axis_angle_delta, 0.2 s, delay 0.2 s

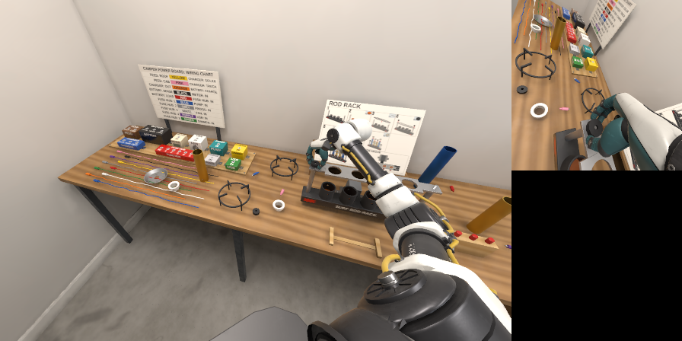R 491 -546 250, -1 0 -100, 100 9 -1, 29, tips 14 24 125, 24 67 126, 6 68 125, -10 40 66, -22 39 59. Base. Head -28 42. Camera 65 -45 763, 66 -35 -67, -47 -88 0

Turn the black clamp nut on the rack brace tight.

position: 0.0 0.0 0.0; rotation: 0.00 0.00 -1.00 44.8; gripper: 1.2; thumb: 0.2 1.3 -0.3; index: -0.1 -0.7 -0.2; middle: 0.0 -0.9 -0.3; ring: 0.0 0.0 -0.5; little: 0.1 0.1 -0.3
base: 0.0 0.0 0.0
